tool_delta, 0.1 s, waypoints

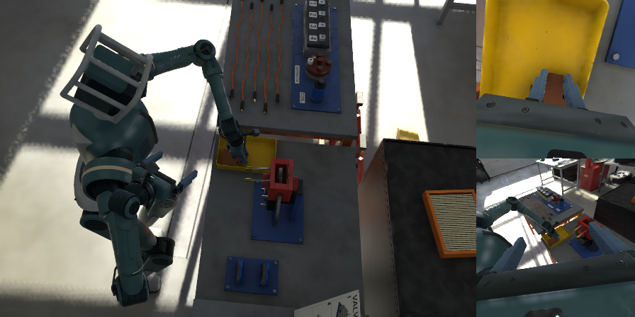R -114 1173 737, 54 34 77, 83 -8 -55, 110. L 114 1711 1121, 35 94 -3, -10 0 -100, 29. Base. Camera 1742, 4 84 55, 100 -5 0

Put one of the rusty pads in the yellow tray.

R500500500 L500500499500501500471 B500500500
